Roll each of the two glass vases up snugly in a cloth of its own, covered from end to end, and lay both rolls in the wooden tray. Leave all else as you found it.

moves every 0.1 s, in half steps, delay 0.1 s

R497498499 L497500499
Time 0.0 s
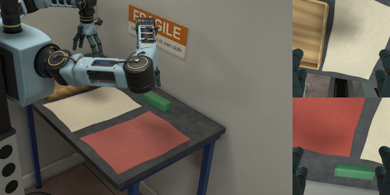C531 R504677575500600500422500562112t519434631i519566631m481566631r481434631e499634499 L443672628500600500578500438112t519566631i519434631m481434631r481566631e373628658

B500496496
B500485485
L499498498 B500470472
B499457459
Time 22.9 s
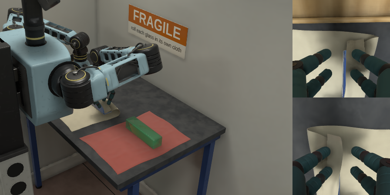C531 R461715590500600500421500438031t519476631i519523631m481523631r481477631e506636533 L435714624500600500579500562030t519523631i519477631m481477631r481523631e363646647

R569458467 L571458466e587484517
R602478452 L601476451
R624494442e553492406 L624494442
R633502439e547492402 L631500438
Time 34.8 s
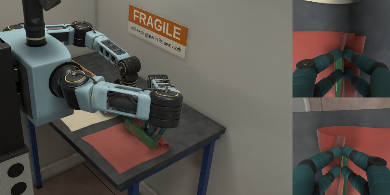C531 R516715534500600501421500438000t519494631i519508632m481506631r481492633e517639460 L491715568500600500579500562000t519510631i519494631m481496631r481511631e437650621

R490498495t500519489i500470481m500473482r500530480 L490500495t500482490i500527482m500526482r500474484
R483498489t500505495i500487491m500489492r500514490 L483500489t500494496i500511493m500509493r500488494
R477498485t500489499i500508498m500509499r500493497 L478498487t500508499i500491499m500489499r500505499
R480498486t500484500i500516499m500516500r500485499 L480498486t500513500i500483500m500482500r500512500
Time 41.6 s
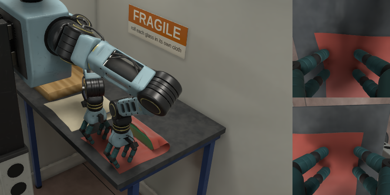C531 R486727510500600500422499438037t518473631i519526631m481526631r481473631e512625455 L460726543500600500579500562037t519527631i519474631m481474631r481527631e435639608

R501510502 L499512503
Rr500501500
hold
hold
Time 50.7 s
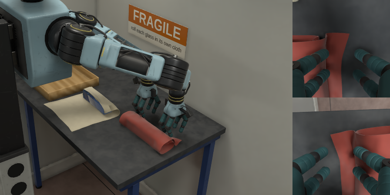C531 R536719550500600500421500438038t518473631i519527631m481527631r481473631e521625486 L510719583500600500579500562038t519528631i519473631m481473631r481527631e441634601

R489436506m500499500r500501500e507466491 L490436508
R457432509 L457432511
R423450515 L423448517
R389474521 L387474524
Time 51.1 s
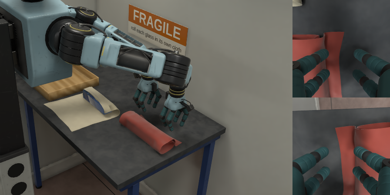C531 R535712551500600500421500438037t518473631i519527631m481527631r481473631e522621485 L509712585500600500579500562037t519527631i519473631m481473631r481527631e440629608

R371490525 L368490529
R361500527 L359500528
R358502526 L357502528
R356504526 L356504526e415480577
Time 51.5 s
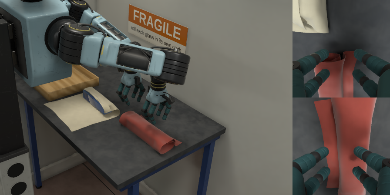C531 R516709555501600500421501438037t518473631i519527631m481527631r481473631e522621486 L490708589501600501579499562037t519527631i519473631m481473631r481527631e429625627

R356502526501502502500e491522563 L355504527499502503500
R359502528e487522571 L355504527
R359502528 L357504528
R359504528 L357504528
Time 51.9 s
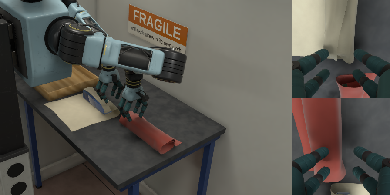C531 R492709560500600500421500439037t518473631i519527631m481527631r481473631e520624496 L467709594502600500579498561037t519527631i519473631m481473631r481527631e414622640

R358504526 L357504528
R358502526 L356504526
R358502526 L356504526
R360504525500502500500 L360506523499502503500
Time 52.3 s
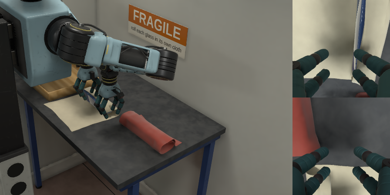C531 R472710564500600500421500439037t518473631i519527631m481527631r481473631e515630510 L446710598501600500579499561037t519527631i519473631m481473631r481527631e395620647

R368510524 L366512523e354500497
R384524521 L382526519e367508486
R400540517 L400542517e387518477
R423562511 L424562513e428526477
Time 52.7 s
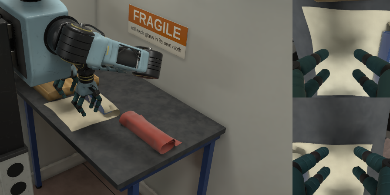C531 R446712569501600499420500440037t518473631i519527631m481527631r481473631e504637524 L421712603501600499580500560037t519527631i519473631m481473631r481527631e371620648

R443574508 L441574508
R467566503 L465566504503500501500
R485550501 L484548502
R497536497 L496534499
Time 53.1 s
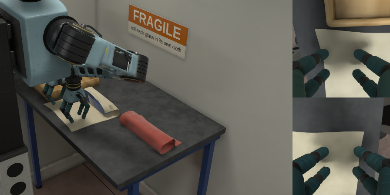C531 R435723571501600499420500440037t518474631i519527631m481527631r481473631e494645530 L410723605500600499580500560037t519527631i519473631m481473631r481527631e361624645

R501528497 L499526496
R501518496 L499518496
hold
L499504498
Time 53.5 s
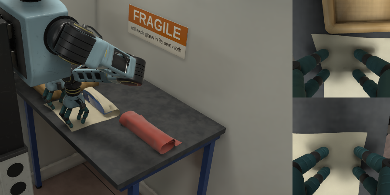C531 R435728571500600499420500440037t518473631i519527631m481526631r481473631e493647529 L409728605500600500580500560037t519527631i519473631m481473631r481527631e363626644

Lm500500501
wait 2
R503504501t500505500i500496500m500496500r500505500 L503504501t500495500i500504500m500505500r500495500
R505504502500500500500 L503504503
R508504504t500505500i500496500m500496500 L506504504t500495500i500504500r500495500
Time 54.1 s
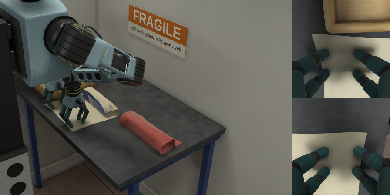C531 R435728571500600500420500440035t518475631i519526631m481525631r481474631e493647529 L409728605500600500580500560036t519526631i519474631m481474631r481526631e363626644

R510504503t500505500i500496500m500496500r500505500 L506504504t500495500i500504500m500505500r500495500
R510504503t500504500i500496500m500496500 L506504504t500495500i500504500r500495500
R508504504t500504500i500496500m500496500r500504500 L506504504t500495500m500504500r500495500
R507504502t500504500i500496500m500496500r500504500 L506504504t500495500i500504500m500504500r500495500
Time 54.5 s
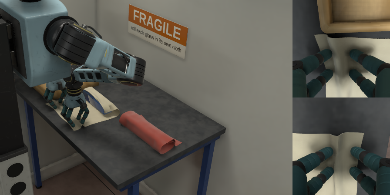C531 R436728572500600500420500440024t518481631i519521631m481521631r481480631e493647529 L410728606500600500580500560024t519519631i519479631m481479631r481520631e364626645

R507502502t500504500i500496500r500504500 L508504504t500495500m500504500r500495500
R510502503t500504501i500496501m500497501r500504501 L508504504t500495500i500503500m500504500r500496500
R510504503t500504501i500502501m500502501r500504501 L506504504t500496500i500503500r500496500
R510504503t500505500r500504500 L506504504t500496501i500503501m500503501r500496501
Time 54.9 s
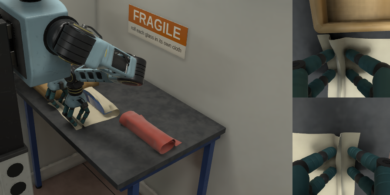C531 R437728573500600500420500440015t518486631i519517631m481517631r481485631e493646529 L411728607500600500580500560015t519513631i519483630m481484630r481515631e365626645

R510504503t500505500r500505500 L506504504t500496501i500503501m500503501r500496501
R510504503t500505500r500505500 L506504504t500496500i500503500m500498500r500496500
Rt500505500r500505500 L506504504t500495500i500504500m500497500r500495500
R507504502t500505500r500505500 Lt500495500i500504500r500495500
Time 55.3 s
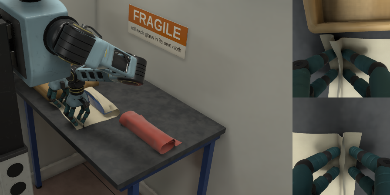C531 R438728574500600500420500440012t518491631i519519631m481519631r481489631e494646529 L412728608500600500580500560007t519509631i519486631m481487631r481510631e365626645

Rt500505500r500505500 L503504501t500495500i500504500r500496500
Rt500505500r500505500 Lt500495500i500504500r500495500
R501504497t500504500r500505500 Lt500500499i500501500r500495500
Rt500504498i500493498m500494498r500505497 Lt500498499i500502499r500499499
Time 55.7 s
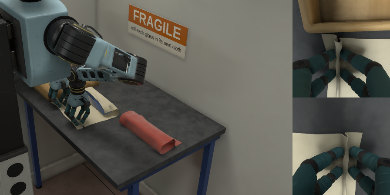C531 R439728574500600500420500440006t518498631i519520631m481520631r481496631e494646529 L413728608500600500580500560001t519504632i519487631m481484631r481505631e365626645

Rt500511494i500480493m500481493r500516491 Lt500490495i500514494m500512496r500489494
Rt500517489i500470486m500471486r500525483 Lt500482491i500525488m500524490r500479487
Rt500518488i500469484m500470484r500526481 Lt500478487i500532482m500530484r500473481
Ri500470484
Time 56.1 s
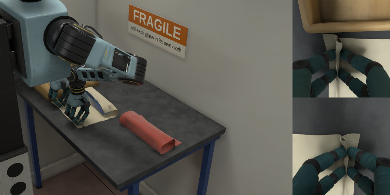C531 R438728574500600500420500440000t518501630i519516630m481515630r481500630e494646529 L413728608500600500580500560000t519504631i519488631m481486630r481502630e366626645

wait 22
R501486497 L499488498
R504470499 L502472499
R510446503 L508450504
R518432508e525462506 L513432508
R528416518 L525418516
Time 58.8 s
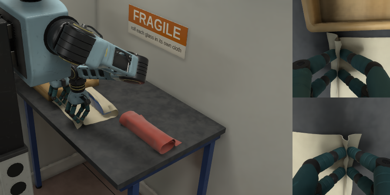C531 R439724575500600500420500440000t518501630i519516630m481515630r481500630e495644529 L414724609500600500580500560000t519504631i519488631m481486630r481502630e364625645

R540410528 L537408527
R555410540 L554408538
R566418548 L566416546e516470509
R577434555 L577432555e534476513
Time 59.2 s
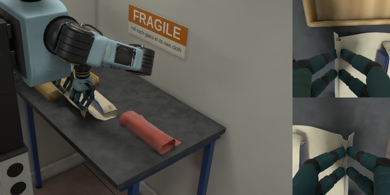C531 R444711578500600500420500440000t518501630i519516630m481515630r481500630e501636530 L418712612500600500580500560000t519504631i519488631m481486630r481502630e360619645

R584450561 L584448561e546480515
R589472564 L590470565e559490515
R591492565 L590490567e569496513
R588520562 L587518564
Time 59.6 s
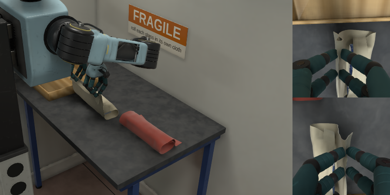C531 R456701588500600499420500440000t518501630i519516630m481515630r481500630e504630530 L431701622500600500580500560000t519504631i519488631m481486630r481502630e367615648

R581544558 L581542558
R566570546 L566570546
R553586536 L552586537
R542586527 L540584528
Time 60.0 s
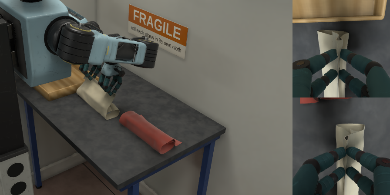C531 R472706600499600499420499440000t518501630i519516630m481515630r481500630e502631532 L446706633499600499580501560000t519504631i519488631m481486630r481502630e379618649

R535572521 L534568524
R522546513 L523542515
R510522505
hold
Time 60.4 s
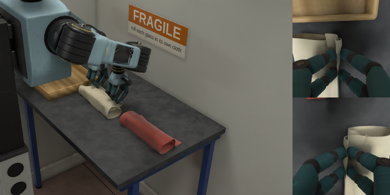C531 R479718604499600499420499440000t518501630i519516630m481515630r481500630e496637535 L453718638500600499580501560000t519504631i519488631m481486630r481502630e388623647

hold
hold
hold
hold
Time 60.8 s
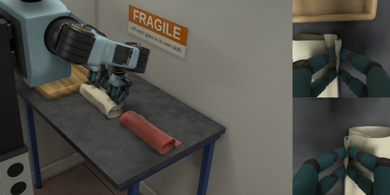C531 R479719605500600500420500440000t518501630i519516630m481515630r481500630e495637535 L453719639500600500580500560000t519504631i519488631m481486630r481502630e388624647

R501500497
hold
hold
R501500496 L499500498
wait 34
R510500505t501517489i500471485m500472485r500525482 L511500507t500479487i500530482m500528484r500474481
R522500513t501506494i500480491m500481491r500513490 L520500514t500489493i500520490m500519491r500486490
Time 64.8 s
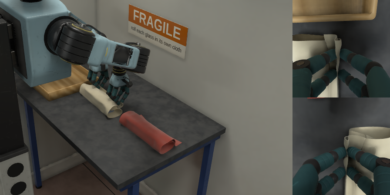C531 R479719605500600500420500440000t518501630i519516630m481515630r481500630e495637535 L453719639500600500580500560000t519504631i519488631m481486630r481502630e388624647

R525500516t500487500i500497498m500498498r500491499 L525500516t500508499i500501498m500502498r500508499
R522498513t500476502i500509501m500509501r500477502 L522498513t500520500i500488500m500490501r500522501
R518498508t500476502i500513502m500512502r500475502 L517496511t500521500i500484501m500487501r500524501
R513496508m500511502r500482502 L515496507r500518501
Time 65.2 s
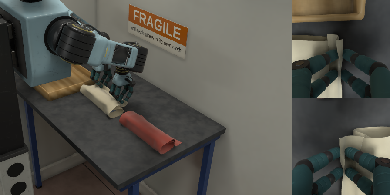C531 R483720607500600499420499440009t518489630i519514629m481515629r481492629e493637536 L457720641500600500580500560008t519512631i519488630m481486629r481509630e391625647

R513498508t500495500i500505501m500505501r500492501 L513496508t500505500i500494500m500494500r500507500
R513490508r500498500 L513490508i500498500m500498500
R510454505 L510454505
R505418502e533458497 L507420502t500499500e490460508
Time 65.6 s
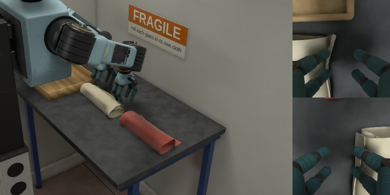C531 R485719609500600499420500440035t518474631i519525631m481525631r481475631e492637538 L459719643500600500580500560035t519526631i519475631m481475631r481525631e393625646

R501422497 L501422497
hold
hold
R499496498
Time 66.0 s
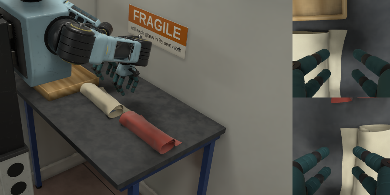C531 R486709610500600500420500440034t518475631i519525631m481525631r481475631e497631537 L460709644501600500580499560034t519525631i519475631m481475631r481525631e391619648

hold
L499498498
hold
hold
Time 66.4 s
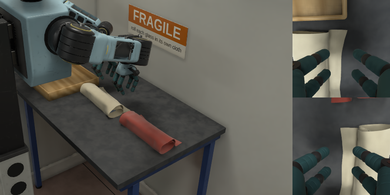C531 R486708610500600500420500440034t518475631i519525631m481525631r481475631e497631537 L460708644500600500580500560034t519525631i519475631m481475631r481525631e391619648

R500498494 L500496494
hold
hold
hold
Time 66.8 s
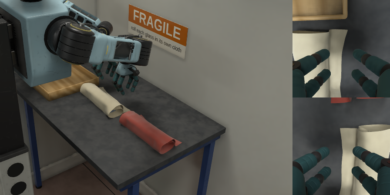C531 R486708609500600500420500440034t518475631i519525631m481525631r481475631e497631537 L460708643500600500580500560034t519525631i519475631m481475631r481525631e391619648

hold
R516492456 L517496464t500511500i500489500m500489500r500511500
R533486414 L534494430501498497500t500523500i500477500m500477500r500523500
R549482378 L549492401503498497500t500528500i500472500m500472500r500528500
R555482365 L556492390503498497500
